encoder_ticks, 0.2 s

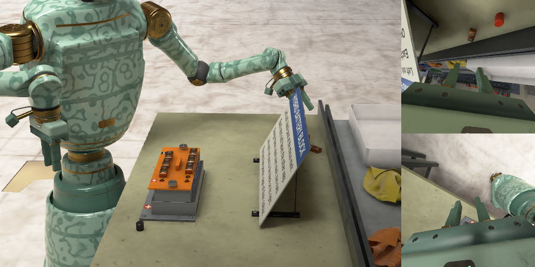R joints 94 67 -84 112 124 -111 -11, 459 -336 217, -1 0 -100, -100 -3 1, 31. L joints 1 39 39 97 81 -77 -2, 469 590 142, 75 2 -66, -3 100 -1, 38. Torso joints 259. Base. Camera 1807 -942 875, -72 58 -38, 63 78 -2
3119,2813,1096,3324,3459,784,1926,31,2054,2489,2487,3157,2965,1171,2022,38,259,0,0,2048

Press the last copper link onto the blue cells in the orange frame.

3120,2813,1096,3324,3460,783,1927,31,2071,2427,2461,3080,2921,1251,1902,38,259,0,0,2048
